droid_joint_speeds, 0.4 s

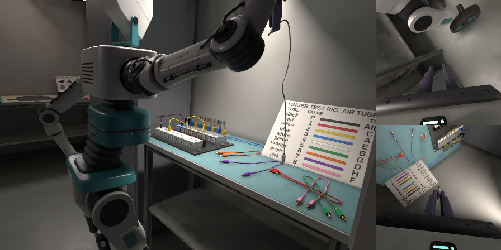R joints 144 77 -81 89 113 -98 57, 416 -399 1382, 70 38 -60, 21 71 68, 12. L joints -52 17 11 73 113 -27 -31, 64 372 513, 49 -19 -85, -77 36 -52, 30. Torso joints 376. Base. Camera -250 -860 1207, 58 78 -21, 81 -59 5

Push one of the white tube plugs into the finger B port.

[0.00, 0.00, 0.00, 0.00, 0.00, 0.00, 0.00, 1.00, 0.00, 0.00, 0.00, 0.00, 0.00, 0.00, 0.00, 0.77, 0.000, 0.000, 0.000, 0.000]
